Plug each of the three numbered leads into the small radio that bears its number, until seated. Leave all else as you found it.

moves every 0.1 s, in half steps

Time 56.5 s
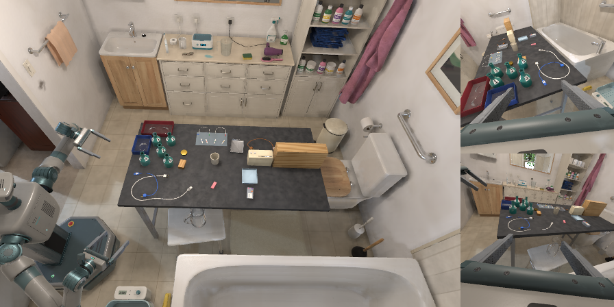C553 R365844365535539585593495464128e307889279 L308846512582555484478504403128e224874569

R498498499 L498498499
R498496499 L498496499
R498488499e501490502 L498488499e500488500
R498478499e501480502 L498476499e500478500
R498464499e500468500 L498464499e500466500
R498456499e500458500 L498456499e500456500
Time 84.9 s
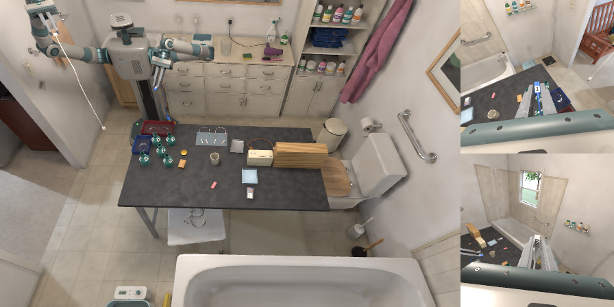C553 R292674561553535422417500444017e231731621 L396766576473567430407500536017e471762669

B490523479
B492519483
B494514486
B496510490
B497506494
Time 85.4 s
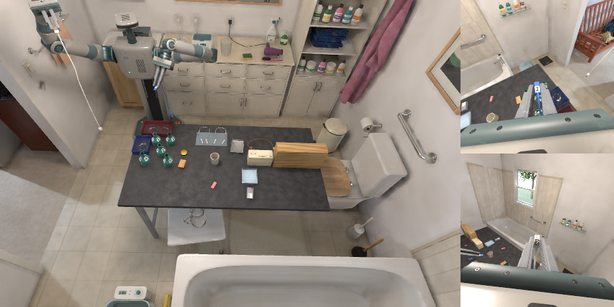C553 R292674567548535420414500448017e234731631 L396766576469567432409500541017e477762665

hold
hold
hold
hold
hold
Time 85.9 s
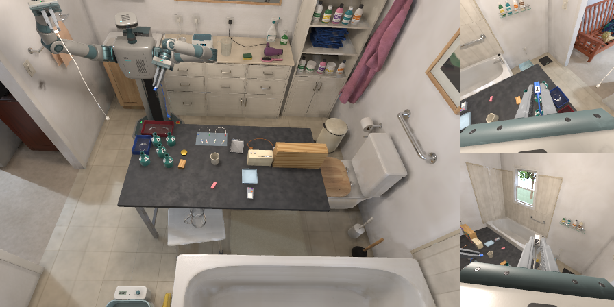C553 R291674567548535420414500448017e234731632 L396766576469567432409500541017e477762665

hold
hold
hold
hold
hold
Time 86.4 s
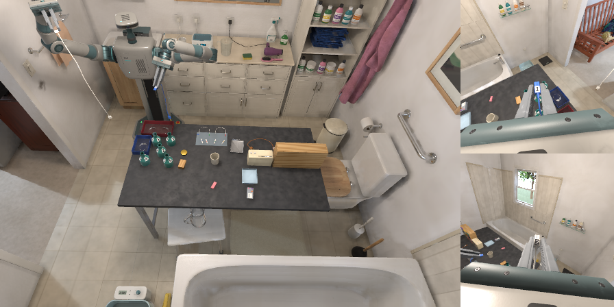C553 R291674567548535420414500448017e234730632 L396766576469567432409500541017e477762665

hold
hold
hold
hold
hold
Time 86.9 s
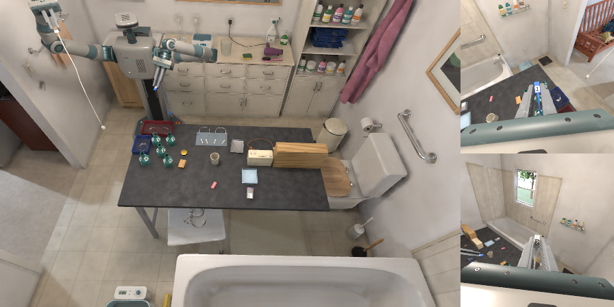C553 R291674567548535420414500448017e234730632 L396766576469567432409500541017e477762665

hold
hold
hold
hold
hold
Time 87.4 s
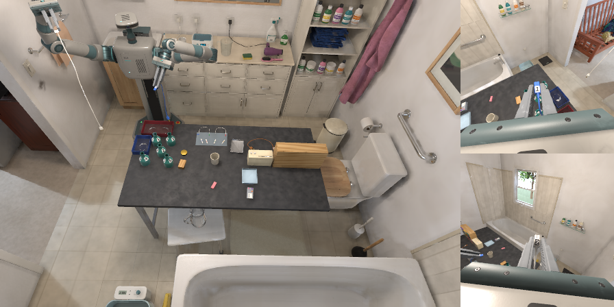C553 R291674567548535420414500448017e234730632 L396766576469567432409500541017e477762665

hold
hold
hold
hold
hold
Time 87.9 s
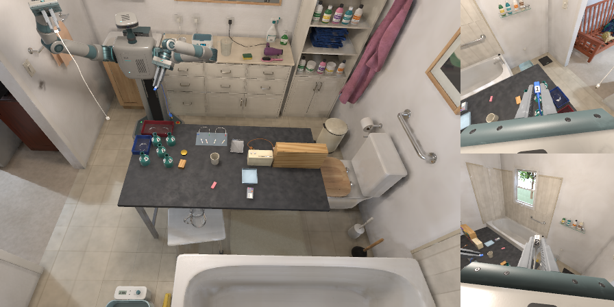C553 R291674567548535420414500448017e234730632 L396766576469567432409500541017e477762665

hold
hold
hold
hold
hold
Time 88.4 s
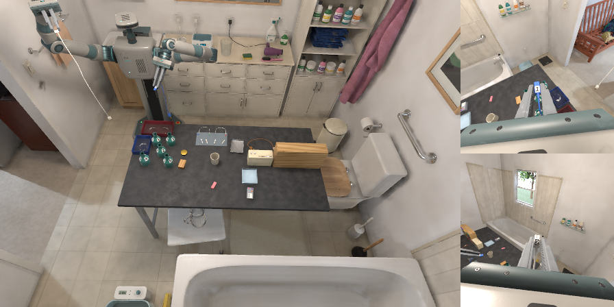C553 R291674567548535420414500448017e234730632 L396766576469567432409500541017e477762665

hold
hold
hold
hold
hold
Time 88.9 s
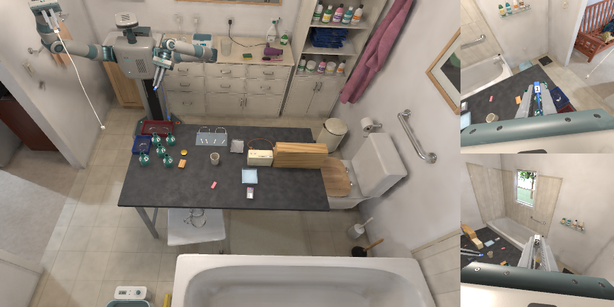C553 R291674567548535420414500448017e234730632 L396766576469567432409500541017e477762665

hold
hold
hold
hold
B500503500
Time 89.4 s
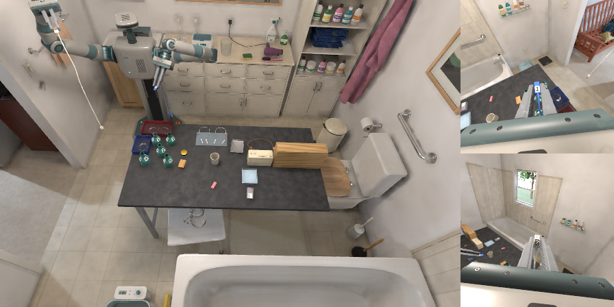C553 R291674567548535420414500448017e234730632 L396766576469567432409500541017e477762665

B500507500
B500511500
B500516500
B500521500
B500525499
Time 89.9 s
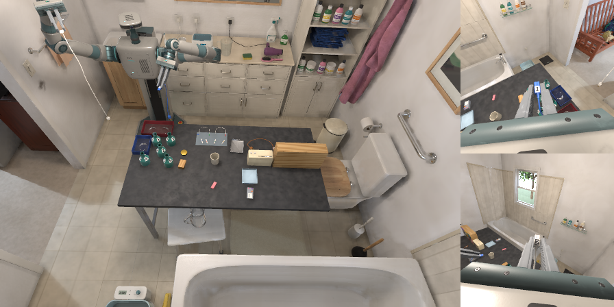C553 R299674567548534420414500448017e241731632 L404766576469567432409500541017e484762665

R503498503 B500529499
B500533500
B499537500
B499541499
B500545499
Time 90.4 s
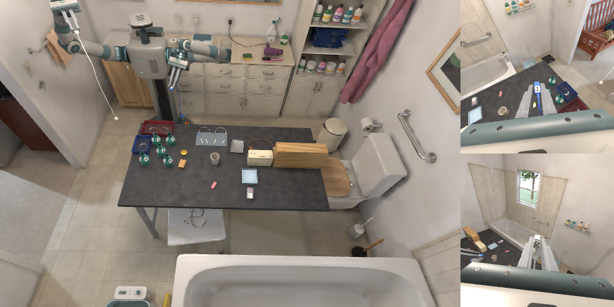C553 R318674568548534419414500449017e259731633 L423766577469567432409500541017e503762665

B500548500
B500552500
B500555499
B500558499
B500561499
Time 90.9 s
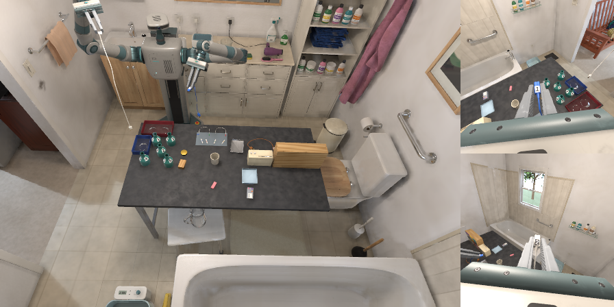C553 R348674568548535419414500449017e287731633 L452766577469567432409500542017e531762665

B500563499
B499565499
B499567500
B500569500
B500571499
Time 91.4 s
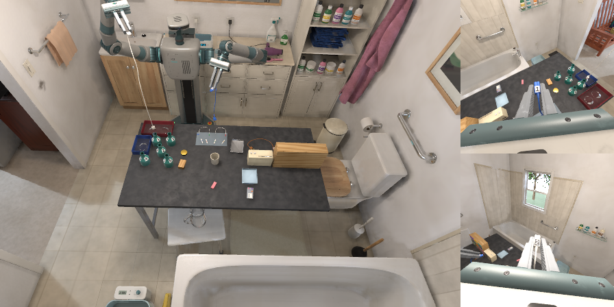C553 R384674569548534419414500449017e323731634 L488766577469567432409500542017e567762665

B500572499
B500572499
B500573499
B499574499
B499574499
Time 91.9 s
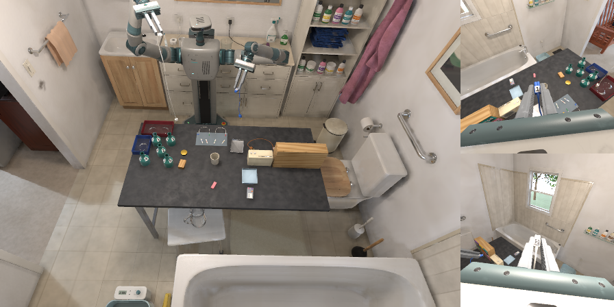C553 R419674569547535419414500449017e362731634 L523766577469567432409500542017e606762664

B500573499
B500573499
B500572499
B500571499
B500569500
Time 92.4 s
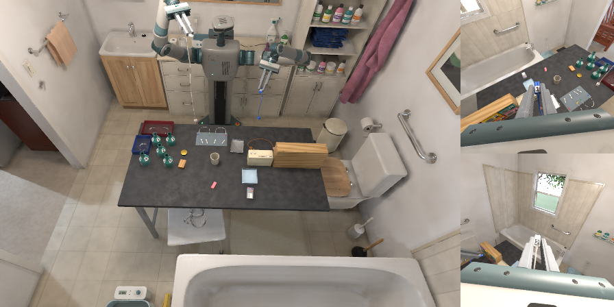C553 R462674569547535419414500450017e401731635 L566766577468567433409500543017e645762664

B499568500
B499566499
B500564499
B500561499
B500558499
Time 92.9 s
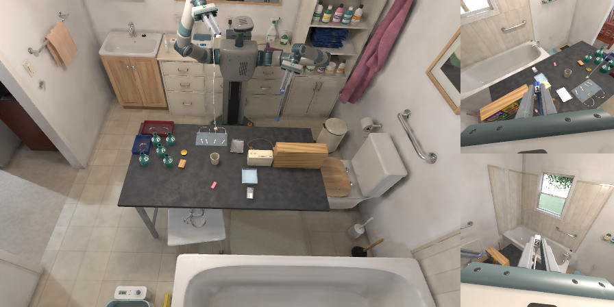C553 R496674569547535419413500450017e436731635 L601766577468567433410500543017e680762664

B500556499
B500553500
B499550500
B499546500
B500542499
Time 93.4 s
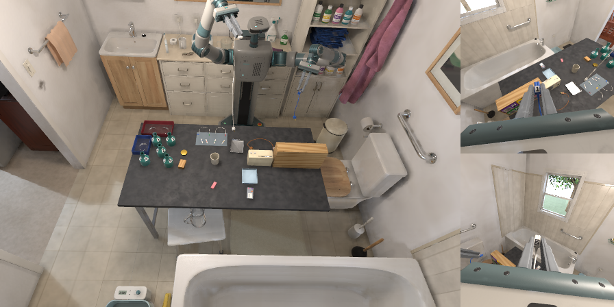C553 R523674570547535419413500450017e464731636 L628766577468566433410500543017e708762664

B500538499
B500534499
B500530500
B500526500
B500522500
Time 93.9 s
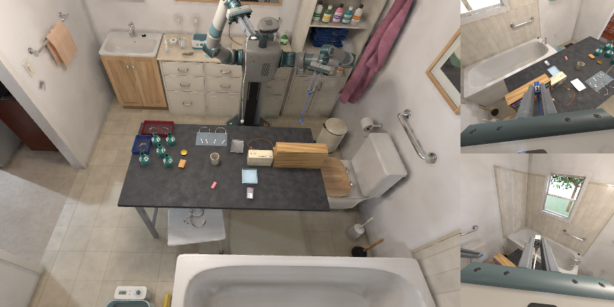C553 R539674569547535419413500450017e482731636 L644766576468567433410500543017e726762663

B500518500
B500513500
B500508500
hold
hold
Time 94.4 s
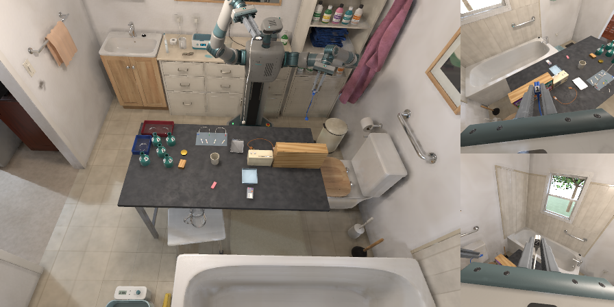C553 R545674569547535419413500450017e488731636 L649766576468567433410500543017e732762663

hold
hold
hold
R501498504
hold
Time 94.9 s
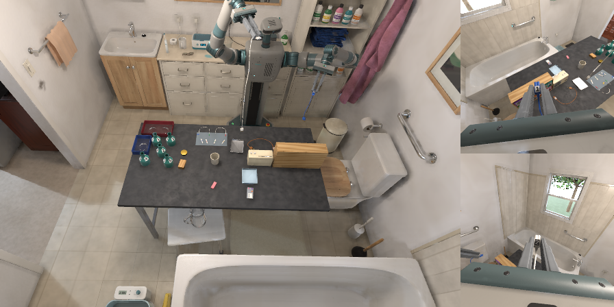C553 R544674569547535419413500450017e488731635 L649766577468567433410500543017e732762663

hold
hold
hold
hold
hold
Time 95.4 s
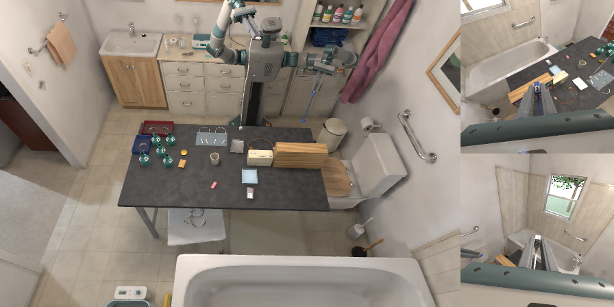C553 R544674569547535419413500450017e488731636 L649766576468567433410500543017e732762663

hold
hold
hold
hold
hold
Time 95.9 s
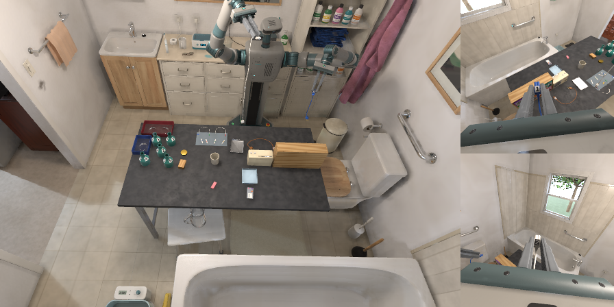C553 R544674569547535419413500450017e488731636 L649766576468567433410500543017e732762663

hold
hold
hold
hold
hold
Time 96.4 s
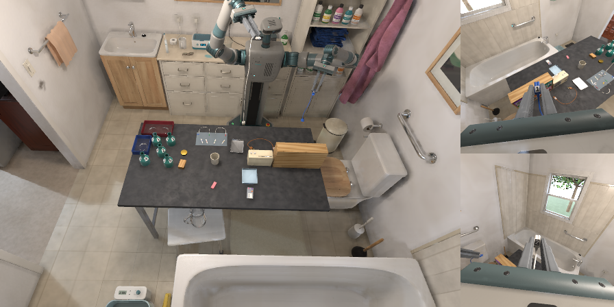C553 R544674569547535419413500450017e488731636 L649766576468567433410500543017e732762663

hold
hold
hold
hold
hold
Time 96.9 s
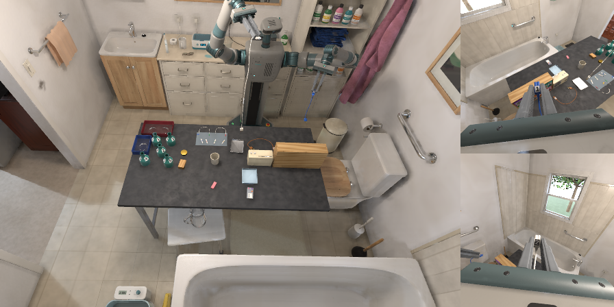C553 R544674569547535419413500450017e488731636 L649766576468567433410500543017e732762663

hold
hold
hold
hold
hold
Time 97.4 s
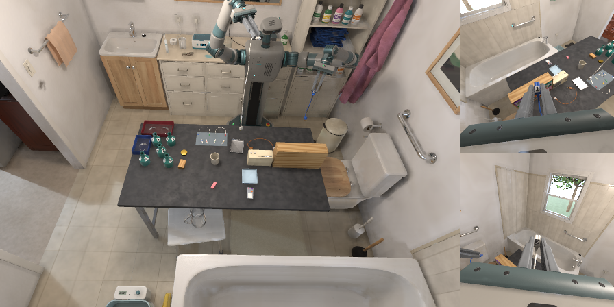C553 R544674569547535419413500450017e488731636 L649766576468567433410500543017e732762663

hold
hold
hold
hold
hold
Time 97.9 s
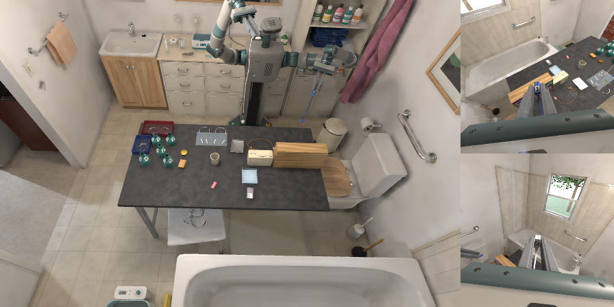C553 R544674569547535419413500450017e488731636 L649766576468567433410500543017e732762663

hold
hold
hold
hold
hold
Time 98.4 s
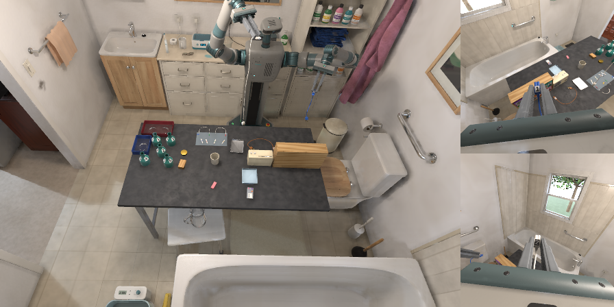C553 R544674569547535419413500450017e488731636 L649766576468567433410500543017e732762663

hold
hold
hold
hold
hold
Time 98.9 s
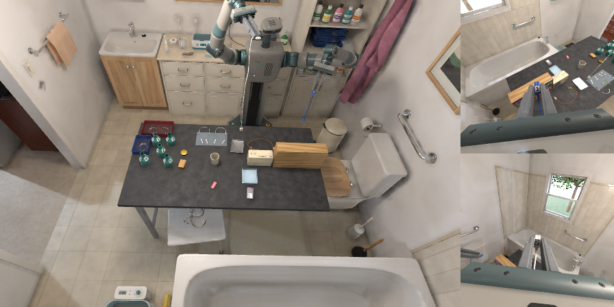C553 R544674569547535419413500450017e488731636 L649766576468567433410500543017e732762663

hold
hold
hold
hold
hold
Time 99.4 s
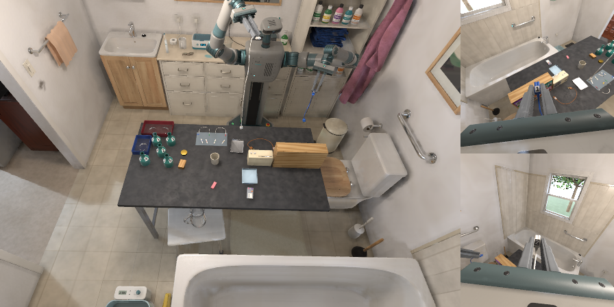C553 R544674569547535419413500450017e488731636 L649766576468567433410500543017e732762663

hold
hold
hold
hold
hold
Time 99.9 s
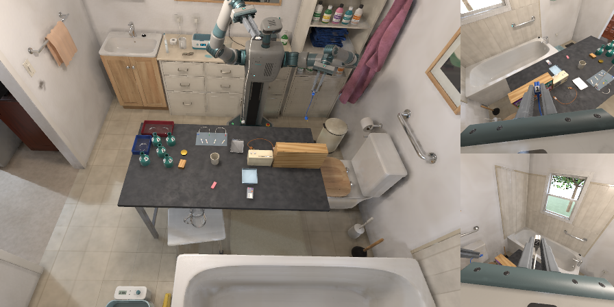C553 R544674569547535419413500450017e488731636 L649766576468567433410500543017e732762663

hold
hold
hold
hold
hold
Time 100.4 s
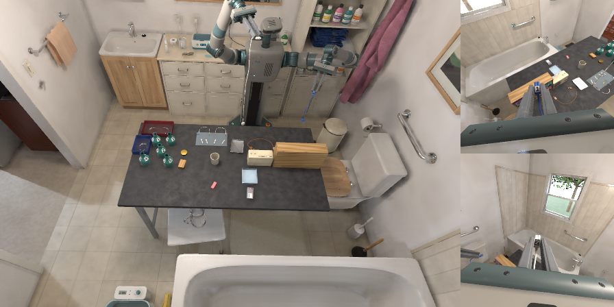C553 R544674569547535419413500450017e488731636 L649766576468567433410500543017e732762663

hold
hold
hold
hold
hold
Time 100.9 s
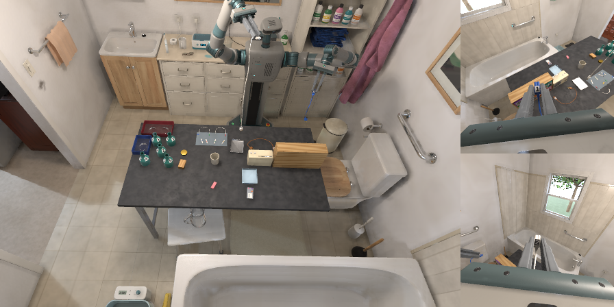C553 R544674569547535419413500450017e488731636 L649766576468567433410500543017e732762663

hold
hold
hold
hold
hold
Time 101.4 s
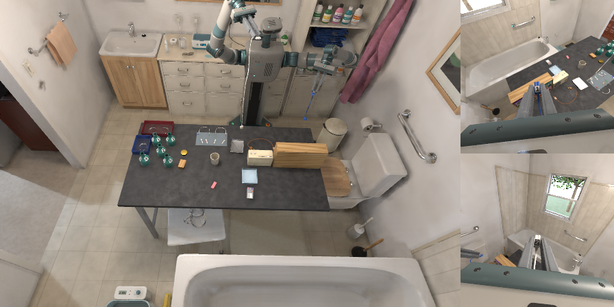C553 R544674569547535419413500450017e488731636 L649766576468567433410500543017e732762663

hold
hold
hold
hold
hold
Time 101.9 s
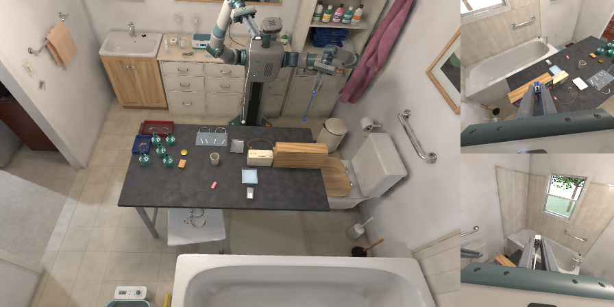C553 R544674569547535419413500450017e488731636 L649766576468567433410500543017e732762663

hold
hold
hold
hold
hold
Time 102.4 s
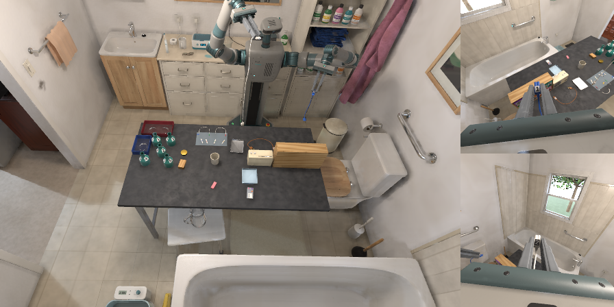C553 R544674569547535419413500450017e488731636 L649766576468567433410500543017e732762663

hold
hold
hold
hold
hold
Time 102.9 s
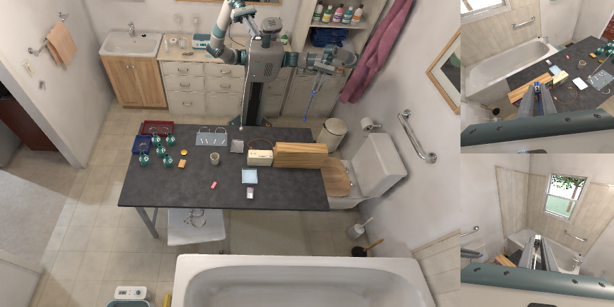C553 R544674569547535419413500450017e488731636 L649766576468567433410500543017e732762663

hold
L499506502
L499516504500498500500
L504536505
L505552505500496500500
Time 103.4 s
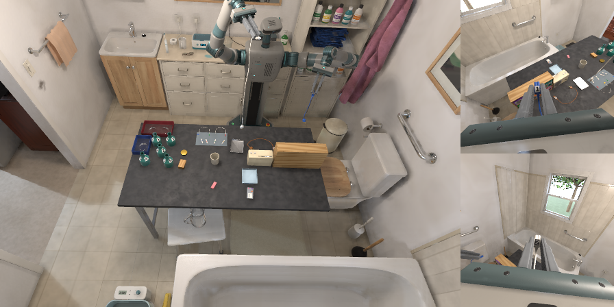C553 R544674569547535419413500450017e488731636 L649770577469567432409500542017e733764664

L510574506500494500500
L512594507500492500500
L515610508500492500500
L517622508500492500500e523550525
L516626506500492500500
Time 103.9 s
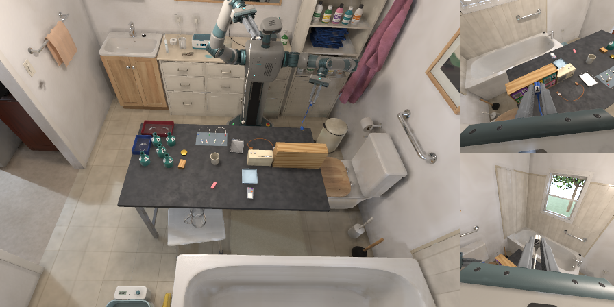C553 R544674569547535419413500450017e488731636 L652791577472566431407500537017e738774668

L511626503500490500500
L503626497502488499500
L497624490500488500500
L487622483500488500500e492534471
L479620477500486500500
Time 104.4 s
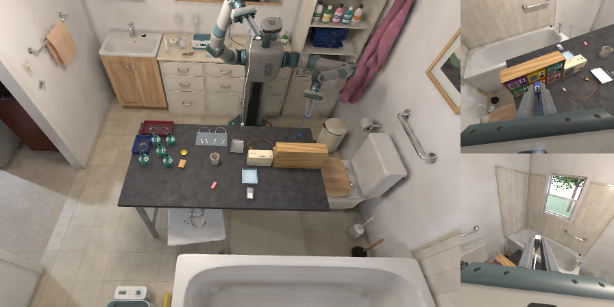C553 R544674569547535419413500450017e488731635 L653823575479567428404500528017e740785668

L472618468499486498500
L465618462499484498500
L462616459500484500500
L461616457500484500500e447550415
L461614457500484500500
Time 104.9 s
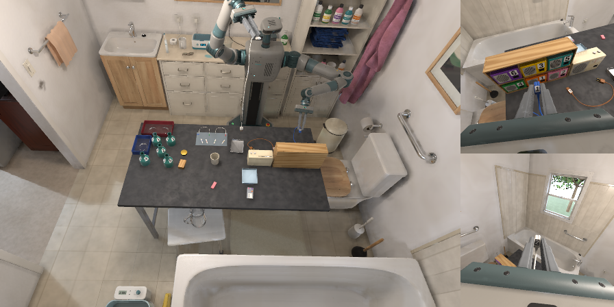C553 R544674569547535419413500450017e488731635 L646848567487567427401500517017e731795652

L461612457498484501500
L463612458498484501500
L465608458500486500500e437566437
L472600458499488498500e439558444
L476588457499490498500e446552455
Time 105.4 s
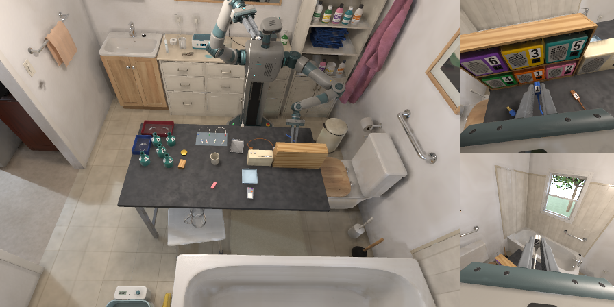C553 R544674569547535419413500450017e488730636 L638873556496567426400500506017e718809637

L482574459498492501500e453550467
L487560462498494501500e462542475
L494544471e472528483
L497530476
L500516484500500500500
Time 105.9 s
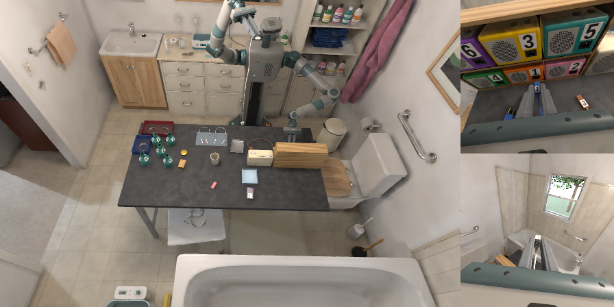C553 R544674569547535419413500450017e488730636 L635887547499567425400500501017e711817631

L501508489
L499504496
hold
hold
hold
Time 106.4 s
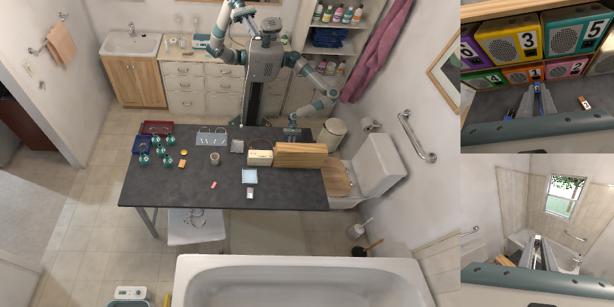C553 R544674569547535419413500450017e488730636 L635888546499567426400500501017e710818631

hold
hold
hold
hold
hold
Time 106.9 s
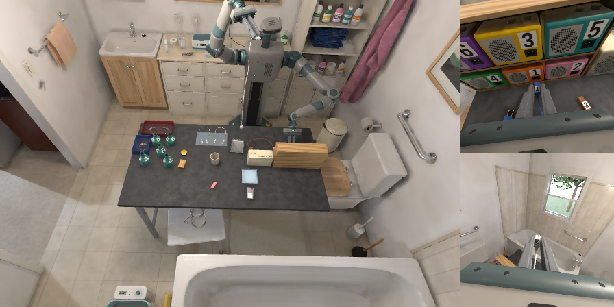C553 R544674569547535419413500450017e488731636 L635888546499567426400500501017e710818631

hold
hold
hold
hold
hold
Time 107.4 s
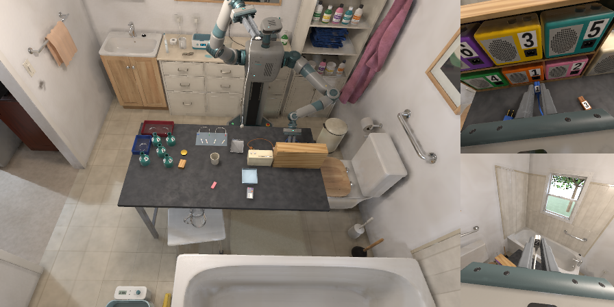C553 R544674569547535419413500450017e488731636 L635888546499567426400500501017e710818631

hold
hold
hold
L501498502
L500498500
L501496496
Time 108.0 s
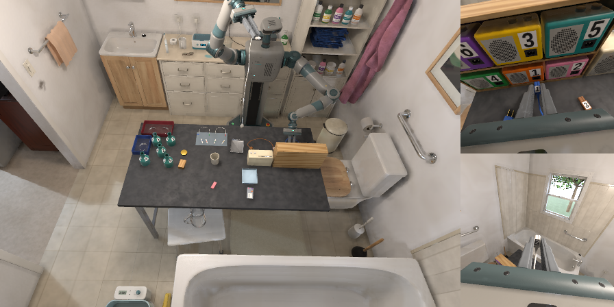C553 R544674569547535419413500450017e488730636 L635888546499567426400500501017e710818631

L500496492
L501496487
L500496485
L500496485
L498496486498498501500
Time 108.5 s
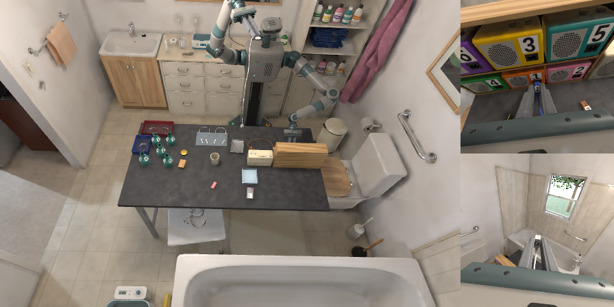C553 R544674569547535419413500450017e488730636 L636888543499567426400500501017e709818630

L498498484
L500498484
L502498479
L501498475
L501498475
